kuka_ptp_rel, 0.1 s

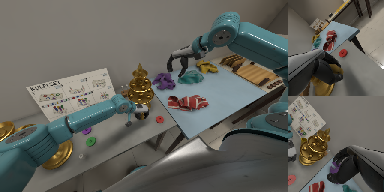R joints 53 85 -32 128 80 -73 30, 411 -346 337, 0 0 -100, 98 20 0, 42, tips 15 18 124, 24 75 125, 7 75 125. L joints 67 1 -92 77 69 -45 -9, 387 -151 75, 0 0 -100, -9 100 0, 17, tips 14 -30 124, 25 -61 126, 7 -61 125. Torso joints 384. Base. Head -26 49. Camera 115 -34 617, 59 -28 -75, -43 -90 0

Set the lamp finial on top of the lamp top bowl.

R: GRIP(42.1)
L: PTP_REL {A1 0.78, A2 1.77, A3 1.21, A4 6.94, A5 -6.99, A6 -4.95, A7 12.83}
L: GRIP(1.7)
